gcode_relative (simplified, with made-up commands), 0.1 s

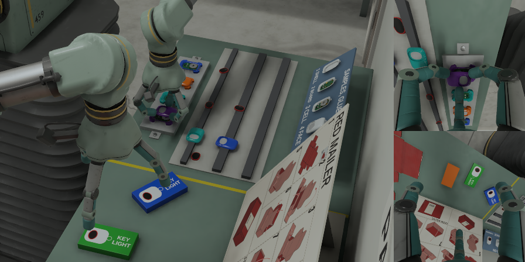R 464 -411 220, 0 0 -100, 0 100 0, 142, tips 0 -82 147, 71 41 147, -71 41 147. L 373 2 21, 1 0 -100, -83 -55 -1, 39, tips 0 27 133, 24 -14 133, -23 -14 133. Camera 821 -1009 946, -26 70 -66, 93 36 2

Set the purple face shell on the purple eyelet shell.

T2 G91 G1 X-0.6 Y-0.6 Z-3.5 A0.0 B0.0 C0.0 S23.5
